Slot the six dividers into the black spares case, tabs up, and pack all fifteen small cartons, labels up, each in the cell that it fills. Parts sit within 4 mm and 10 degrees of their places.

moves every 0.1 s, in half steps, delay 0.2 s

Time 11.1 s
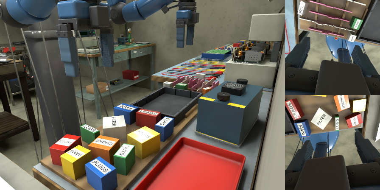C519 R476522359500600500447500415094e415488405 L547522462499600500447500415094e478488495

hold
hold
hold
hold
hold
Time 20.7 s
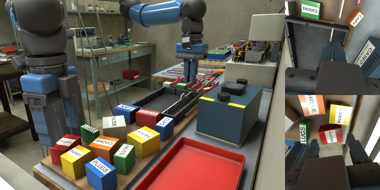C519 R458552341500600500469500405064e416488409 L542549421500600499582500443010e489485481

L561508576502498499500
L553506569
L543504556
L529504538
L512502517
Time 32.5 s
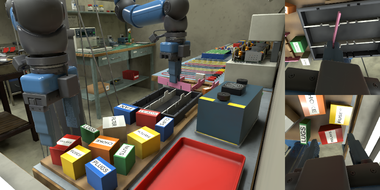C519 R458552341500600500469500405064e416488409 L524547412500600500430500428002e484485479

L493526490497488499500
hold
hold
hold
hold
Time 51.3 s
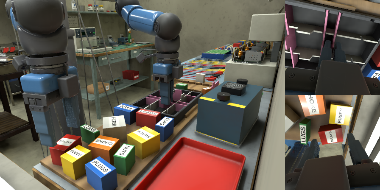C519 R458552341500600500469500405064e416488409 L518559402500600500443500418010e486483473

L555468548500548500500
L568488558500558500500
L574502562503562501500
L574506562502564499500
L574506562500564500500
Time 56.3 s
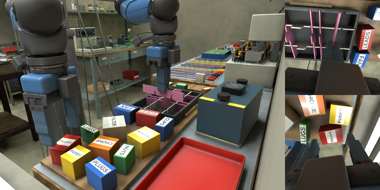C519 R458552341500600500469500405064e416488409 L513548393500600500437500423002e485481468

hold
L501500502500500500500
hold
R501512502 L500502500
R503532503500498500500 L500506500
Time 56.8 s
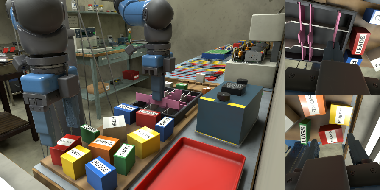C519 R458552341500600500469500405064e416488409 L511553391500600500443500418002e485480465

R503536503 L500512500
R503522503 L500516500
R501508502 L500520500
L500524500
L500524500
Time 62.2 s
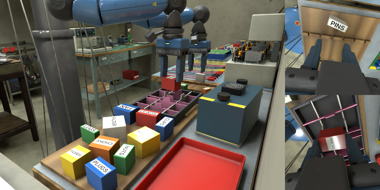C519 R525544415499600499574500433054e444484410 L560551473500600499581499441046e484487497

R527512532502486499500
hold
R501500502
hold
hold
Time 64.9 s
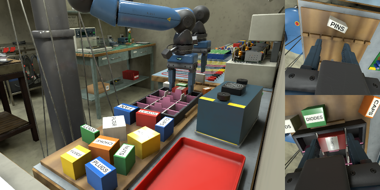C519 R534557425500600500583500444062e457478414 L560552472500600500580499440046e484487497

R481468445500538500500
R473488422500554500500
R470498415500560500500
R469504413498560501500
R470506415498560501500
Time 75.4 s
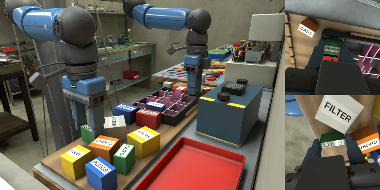C519 R468558355500600500578500437054e412488412 L544557418500600500443500418036e493483477

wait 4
L498498501500500500508
hold
L500500500
hold
R500482500 L501484502
R500450500 L501454506
R508430509 L510448528500504500480
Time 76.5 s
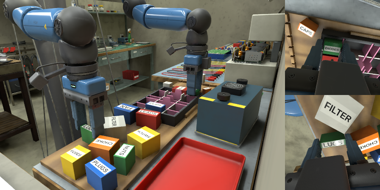C519 R468557355500600500578500437054e412488412 L544556418500600500443500418044e493483477

R524428527 L523468564500508500500
R547446545500498500500 L532488591500512500500
R567474561 L536500600500512500500
R576494572503496501500 L536506600502512499500
R579502573503496501500 L535506598502514499500
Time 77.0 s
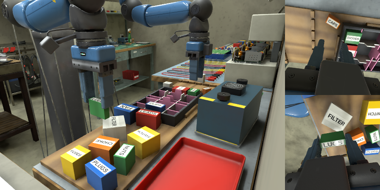C519 R477542365500600499578499438054e412488411 L550549436500600499437499422024e489486487

R581502572502496499500 L537506597502514499500
R579502573501496497500 L535506598502512499500
R578502576500496500500 L535506598500512500500
R580502575500496500500 L536506600500512500500
R580500575502496499500 L532506591502512499500
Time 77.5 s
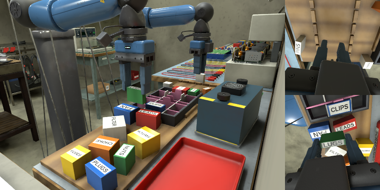C519 R499542385500600499581500441054e423488407 L560550463500600499428499431024e487487494

R580502575502496499500 L528504575502510499500
R570508563 L519502549502506499500
R553520547 L509500520
R530520529502498499500
R511510511
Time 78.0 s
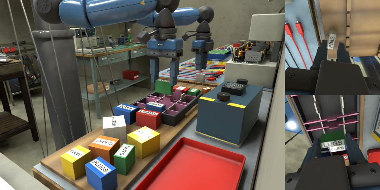C519 R517544402499600500582500443054e437486407 L566551480500600500423499436024e488487497

L497498499
hold
hold
R500504500
R500510500
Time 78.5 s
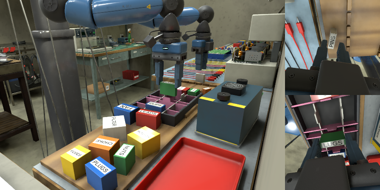C519 R520546404500600500583500444054e440485408 L566551480500600500423500436024e489487497

R500518500
R499524498
R499528498
R500530500
R500530500
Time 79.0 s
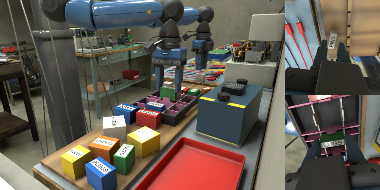C519 R520552404500600500583501444054e441485407 L566551480500600500423500436024e488487497

R498528501
R498516501 L500500500
hold
R500500500
hold
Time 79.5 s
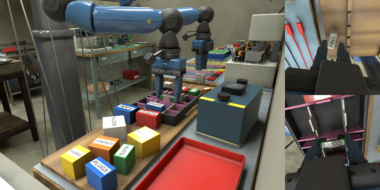C519 R520557404500600500583500444054e441484407 L566551480500600500423500436024e489487497

R500500500499500498508
hold
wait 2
R500494500
R496468495500504500500
R486446488500508500508
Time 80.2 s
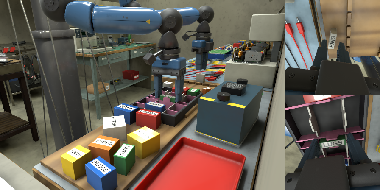C519 R520557404500600500583500444062e441485408 L566551480500600500423500436024e489487497

R463458464500520500500
R438482437501534502500
R426498423501542502500
R425504421500544500500
R425506421498544501500
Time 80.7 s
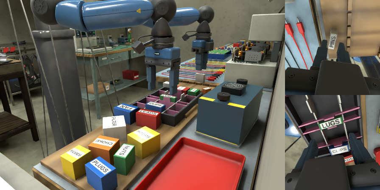C519 R510549394500600500570500429070e429487406 L566551480500600500423500436024e489487497

R426508423498544501500
R424508424498544501500
R427508425500542500500
R437506433500536500500
R452504449498528501500
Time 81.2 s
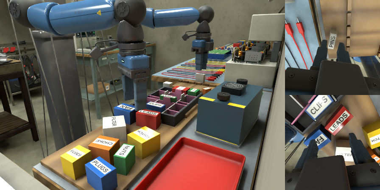C519 R492550375500600500538500408070e418488407 L566551480500600500423500436024e489487497

R472502471499516503500
hold
R500500500498500501500
hold
R500502500
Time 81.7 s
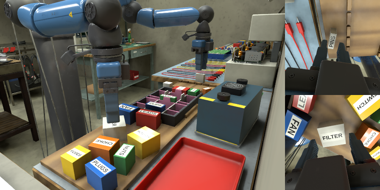C519 R481551364500600501518501402070e415488409 L566551480500600500423500436024e489487497

R500518500
R500534500
R502528499
R503514501
R501504502
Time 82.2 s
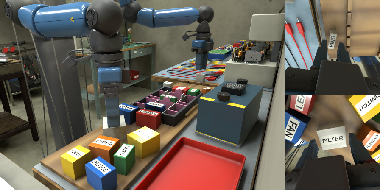C519 R481556364500600500518500402070e416488409 L566551480500600500423500436024e489487497

hold
R498500501500498500488
hold
hold
hold
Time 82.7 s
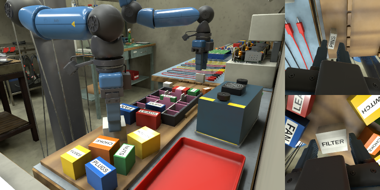C519 R481557364500600500519500402070e416488409 L566551480500600500423500436024e489487497

R500494500
R500470500
R503442503500502500500
R515432515500508500500
R529438533500516500500
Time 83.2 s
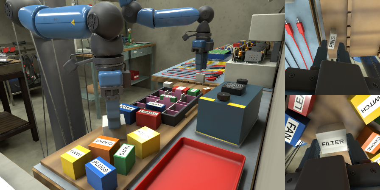C519 R481555364500600500519500402061e415488409 L566551480500600500423500436024e489487497

R549462553500524500500
R562488569500530500500
R567500576500534500500
R569502575502534499500
R568502573502534499500
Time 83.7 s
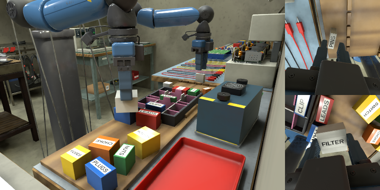C519 R491542375500600499501499400061e418488408 L566551480500600500423500436024e489487497

R568500573502534499500
R567500576502534499500
R567502576500534500500
R569502575500534500500
R567502571502534499500
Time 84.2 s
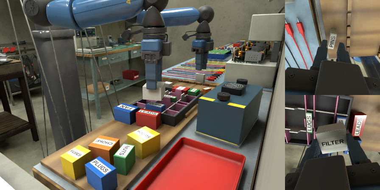C519 R510543396500600500469500405061e431487407 L566551480500600500423500436024e488487497

R553508558501528497500
R537512541501518497500
R518510523502510499500
hold
hold
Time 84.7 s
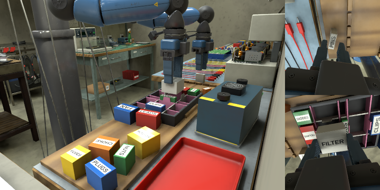C519 R526545413500600500444500417061e446483410 L567551480500600500423500436024e489487497

R499498498
hold
hold
R502504499 L500524500
R502510499500498500500 L500544500
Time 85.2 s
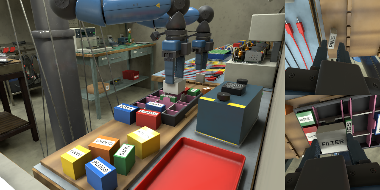C519 R526545413500600500443500418061e446483410 L566551480500600500423500436024e488487497

R500518500 L500536500
R500524500 L500516500
R499526498
R499524498
R498522501
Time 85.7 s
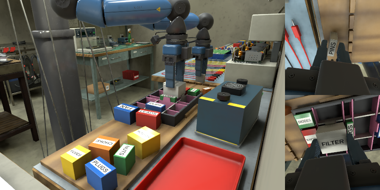C519 R527550413500600500444500417061e447483410 L567558480500600500423500436024e489487496

R498520501
R500512500
hold
hold
L500500500500498500488
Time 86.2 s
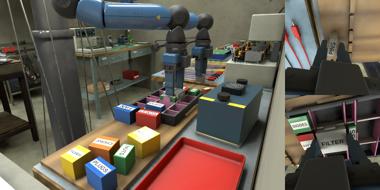C519 R526555413500600500444500417061e448482410 L566558480500600500423500436024e489487496

hold
L500498500500500500500
hold
hold
hold
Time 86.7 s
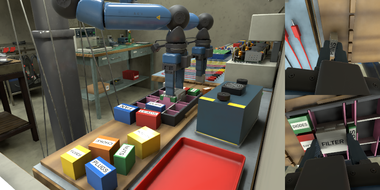C519 R526555413500600500444500417061e448482410 L566558480500600500423500436014e489487496

R500500500500500500508
hold
hold
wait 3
R496486495500504500500 L500484500
R491464484500508500500 L500454500
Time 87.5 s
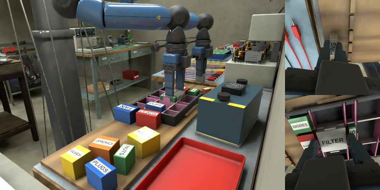C519 R526555413500600500444500417069e448482410 L566558480500600500423500436014e489487496

R481462460500520500461 L492434492
R468480431500534500500 L477432477500498500500
R459496413500542500500 L460448456500494500500
R458502407498544501500 L444476435500492500500
R458504407498544501500 L437494423501492502500
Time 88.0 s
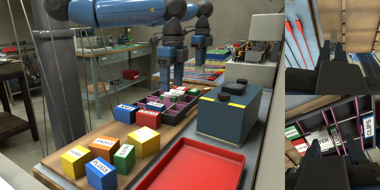C519 R521549402500600500429501430052e443484407 L563545476500600500424500435014e487487497

R459504409500544500500 L435500423501492502500
R459504409500544500500 L435502423498492501500
R459504409498544501500 L435502423498490501500
R459502409498544501500 L433502424498490501500
R459502409498544501500 L434502422498492501500
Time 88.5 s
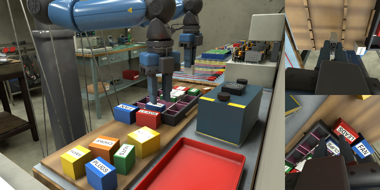C519 R509550374500600500405500470030e434486402 L544543454500600501430500428014e477488497

R459504409498544501500 L434502422498492501500
R459504409500544500500 L434500422500490500500
R459504409500544500500 L434500422500490500500
R460504411498544501500 L434502422498492501500
R463502418498540501500 L434502422498492501500
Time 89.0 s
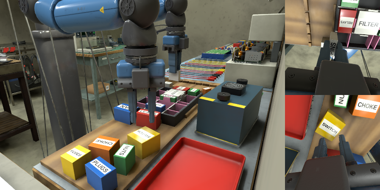C519 R497551348500600501401500512030e433486396 L526543433500600501437501422014e477488495

R469502433498532501500 L435502423498492501500
R479502457498520501500 L442504431498492501500
R492500482500508500500 L456514447499494503500
R499498498500502500500 L473516468499496503500
R501498502 L490508487
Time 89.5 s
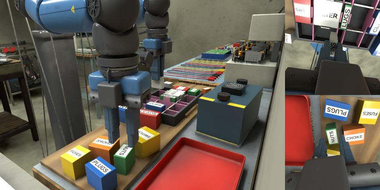C519 R490552333500600500407500537030e434484390 L510545414500600501442501418014e478487487

L497500497
hold
hold
R500522500 L501506502
R500542500 L501512502
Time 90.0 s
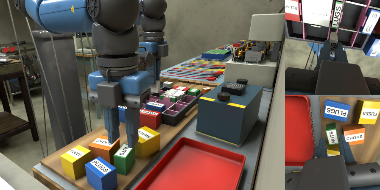C519 R490551333500600500407500537030e434484390 L508546412499600500443500418014e479487486

R501534502 L500518500
R503516501 L500524500
L500528500
L500530500
L500530500
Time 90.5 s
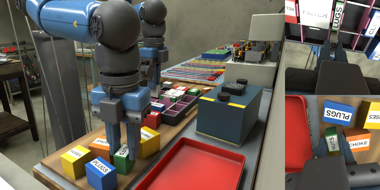C519 R490558333500600500407500537030e435484389 L508551412499600500443500418014e479487486

L500528500
L500516500
L500504500
hold
R500500500500502500493
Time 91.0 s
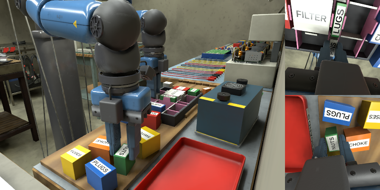C519 R490558333500600500407500537030e435484389 L508557412499600500443500418014e479487485

hold
R500498500500500500500
hold
hold
hold
R498500501
